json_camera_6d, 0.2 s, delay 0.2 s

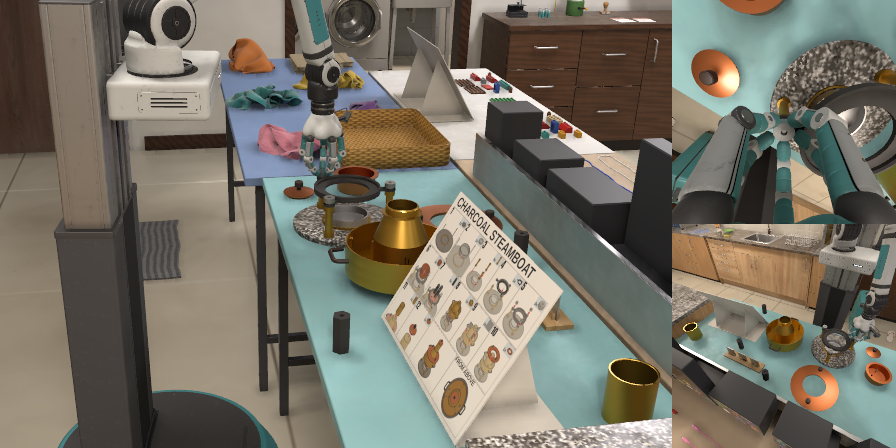R -36 -143 2178, -2 92 39, -6 39 -92, 26, tips 0 -22 147, 20 -7 147, 12 17 148, -13 17 146, -20 -5 147. Base. Camera 847, 2 -92 -39
{"arm": {"position": [-0.036, -0.143, 2.178], "rotation": [0.998, 0.040, -0.052, -0.064, 0.391, -0.918], "gripper": 0.026, "thumb": [0.000, -0.022, 0.147], "index": [0.020, -0.007, 0.147], "middle": [0.012, 0.017, 0.148], "ring": [-0.013, 0.017, 0.146], "little": [-0.020, -0.005, 0.147]}, "base": [0.000, 0.000, 0.000]}

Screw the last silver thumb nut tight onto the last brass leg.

{"arm": {"position": [-0.036, -0.143, 2.178], "rotation": [0.701, -0.269, 0.660, 0.713, 0.287, -0.640], "gripper": 0.033, "thumb": [0.000, -0.025, 0.146], "index": [0.023, -0.009, 0.146], "middle": [0.015, 0.019, 0.147], "ring": [-0.015, 0.019, 0.146], "little": [-0.024, -0.006, 0.146]}, "base": [0.000, 0.000, 0.000]}
